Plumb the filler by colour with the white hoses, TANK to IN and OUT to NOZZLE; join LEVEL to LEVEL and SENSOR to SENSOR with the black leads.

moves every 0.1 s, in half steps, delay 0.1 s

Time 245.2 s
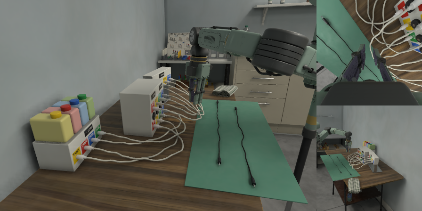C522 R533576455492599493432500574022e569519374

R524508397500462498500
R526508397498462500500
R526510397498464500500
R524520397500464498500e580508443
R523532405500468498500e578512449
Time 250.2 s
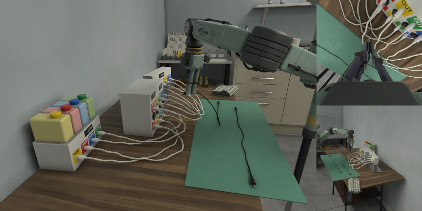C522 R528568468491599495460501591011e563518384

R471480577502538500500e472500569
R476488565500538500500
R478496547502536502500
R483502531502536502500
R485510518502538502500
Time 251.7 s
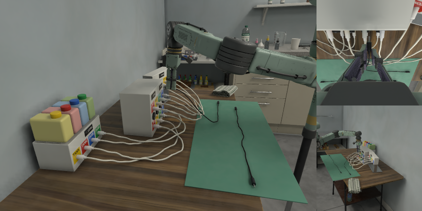C522 R510570490490599503526500597011e552525407

R492498504
R484498505
R484500505
R482500505
R470500509
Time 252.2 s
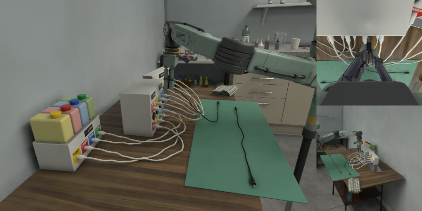C522 R507570491490599502526500597011e552525409

R460500511
R474500507
R492500502
R498502500
R496500500
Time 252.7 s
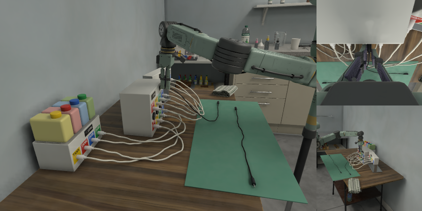C522 R504570492491600502525500597011e551526413

hold
hold
R500500500500500500500
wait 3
R500500500500500500511
hold
hold
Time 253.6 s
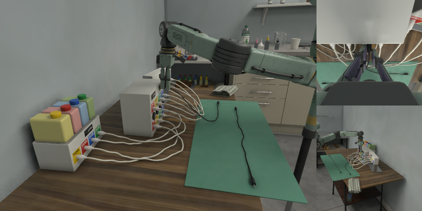C522 R504570492491600502525500597018e551526412

hold
R504490498500502502500
R514466496502504502500
R524450495502510502500
R530464493500522500500
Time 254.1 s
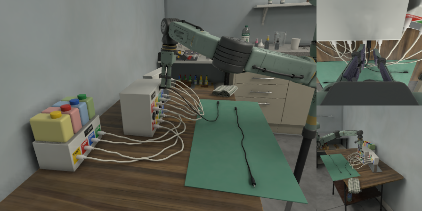C522 R506564491490599503529500596022e552523410

R530484493500534500500e505492482
R528498495500536500500e505500478
R530500501500536500500e503504484
R538502513500538498500e498510496
R545504526500538498500e498506504
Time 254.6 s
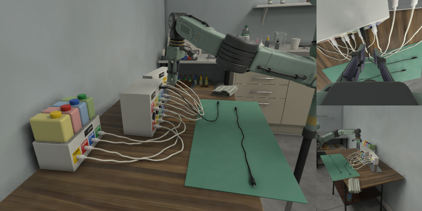C522 R514562491491599506556500583022e553523406

R557506540500538500500
R566506550500536500500
R570508558500536500500
R572510563500538500500e493502540
R574510563500538500500
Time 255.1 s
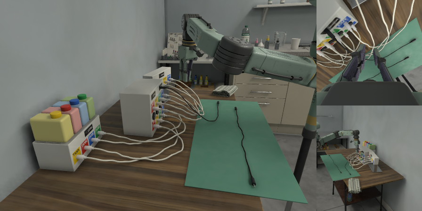C522 R531564503493599508581500559022e552525411

R574508563500538498500
R572508561500536498500
R570508560500536500500e498502554
R572508561502536500500e500500556
R572508561502536500500e500506556
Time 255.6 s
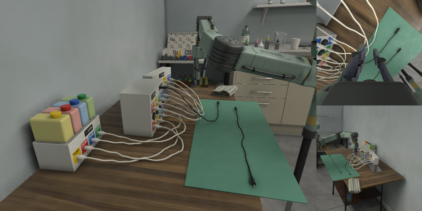C522 R550566520497599510596501527022e550526424

R572510561500536498500e504504564
R570514560500536498500
R572522563500538500500
R570538560502534500500
R564560554502528500500
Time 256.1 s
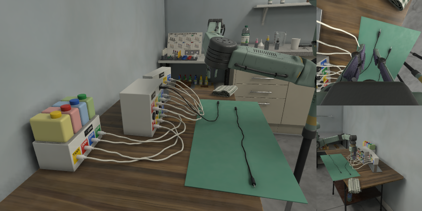C522 R570570537500600510600500493022e551528442

R551578544500522500500e506534546
R539588533500514500500e505540536
R529586525502508500500e503540526
R521568517502506500500
R514542510
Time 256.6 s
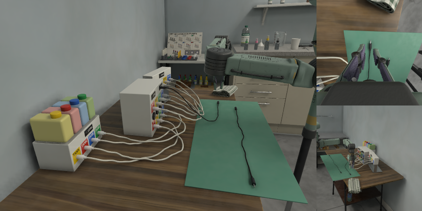C522 R581592547502600510598500478022e553538454

R508520504
hold
hold
hold
R495524484
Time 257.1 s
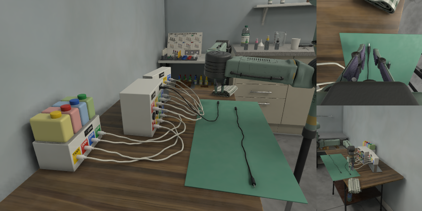C522 R583596548502599510597500477022e553541456

R489550470
R487562466e487530464
R491556472e489522470
R497546482
R498534492
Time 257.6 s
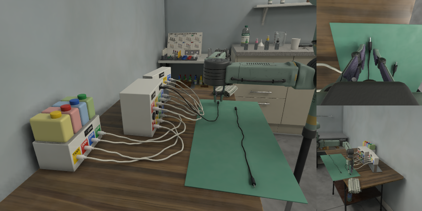C522 R581609541502599510597500477022e551546449

R500518498
hold
hold
R500500500500500498478
hold
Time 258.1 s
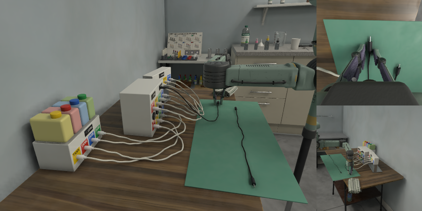C522 R581612540502599510597500477022e551549448

R500500500500500500500
hold
hold
hold
hold
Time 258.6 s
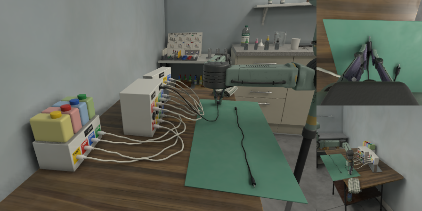C522 R581612540502599510597500477011e551549448

hold
R500496500
R500470500
R500438500
R498412500e502454504
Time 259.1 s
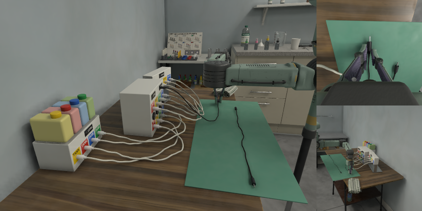C522 R581607540502599510597500477011e551548448

R494402500500498500500e502442498
R474402495500488500500
R454412490498478500500
R434434488498470498500
R424456485500466500500e497478472
